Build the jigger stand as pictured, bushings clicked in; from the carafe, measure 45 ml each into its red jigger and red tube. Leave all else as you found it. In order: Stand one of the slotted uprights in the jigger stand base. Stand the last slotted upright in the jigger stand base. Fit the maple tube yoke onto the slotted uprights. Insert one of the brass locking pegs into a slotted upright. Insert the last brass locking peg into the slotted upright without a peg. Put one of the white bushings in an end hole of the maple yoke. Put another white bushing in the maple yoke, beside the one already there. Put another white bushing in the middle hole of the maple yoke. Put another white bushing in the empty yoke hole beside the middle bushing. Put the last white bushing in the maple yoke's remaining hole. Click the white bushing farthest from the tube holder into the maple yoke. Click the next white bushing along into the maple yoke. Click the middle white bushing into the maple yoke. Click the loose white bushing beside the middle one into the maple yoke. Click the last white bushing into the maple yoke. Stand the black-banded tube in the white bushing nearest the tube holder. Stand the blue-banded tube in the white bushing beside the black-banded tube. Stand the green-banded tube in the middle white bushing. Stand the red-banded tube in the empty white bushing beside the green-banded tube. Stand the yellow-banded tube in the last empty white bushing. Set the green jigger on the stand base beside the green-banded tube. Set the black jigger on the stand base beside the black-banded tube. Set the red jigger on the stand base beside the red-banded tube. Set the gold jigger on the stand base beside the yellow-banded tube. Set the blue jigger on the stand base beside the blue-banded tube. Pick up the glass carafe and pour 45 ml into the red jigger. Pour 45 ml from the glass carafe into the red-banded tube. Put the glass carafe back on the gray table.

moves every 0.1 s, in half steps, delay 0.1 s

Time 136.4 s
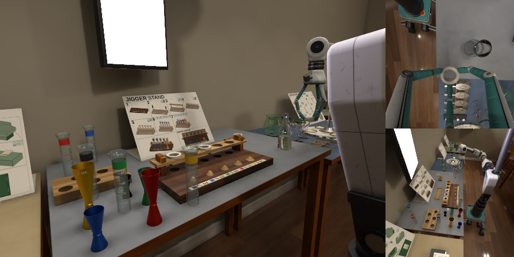C512 R624538470500600500485500599043t500473698i524514699m476514699e700493434

R379490425
R372496420e431456561
R371498418e418450561
R369496419e410450561
R369500422m526486491e397468564
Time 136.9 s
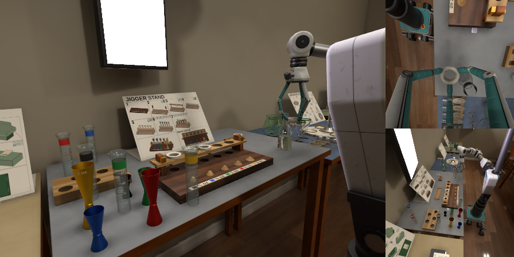C512 R597537454501600500485500599043t500473698i524514699m476514699e682485449

R365506433e384472561
R363512446
R357518461498500501500
R354524476
R352528483
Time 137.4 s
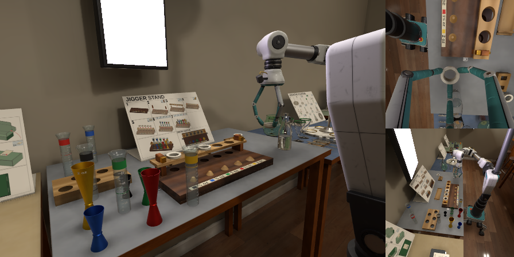C512 R566540443501600500485501599043t500473698i524514699m476514699e651479462

R353530488e361500521
R352532489e363500511
R352532489
R362532488
R379528490
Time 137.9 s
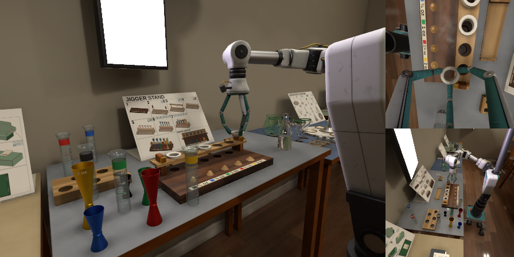C512 R534548441501600499485501599043t500473698i524514699m476514699e619480464

R407526492
R438522495
R463516497
R485510497
R496506498
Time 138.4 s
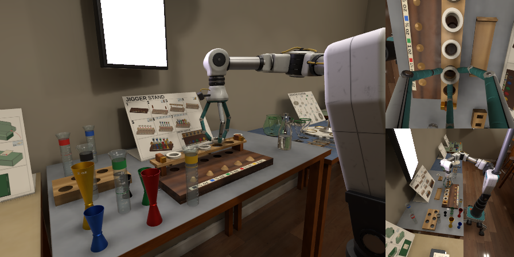C512 R520553441500600499485501599043t500473698i524514699m476514699e606482463

R500502497
Rt500517496i474486492m525485491
hold
hold
hold
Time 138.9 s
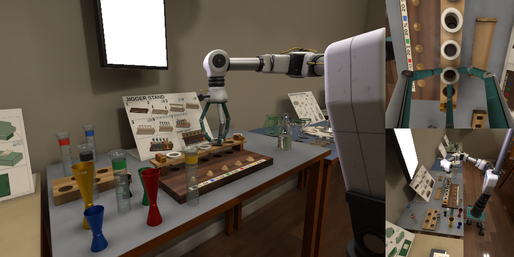C512 R520553441500600499485501599043t500473698i524514699m476514699e606483463

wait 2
R500500497
R499504496
R500508494
R500512494
R500510497
R499506498
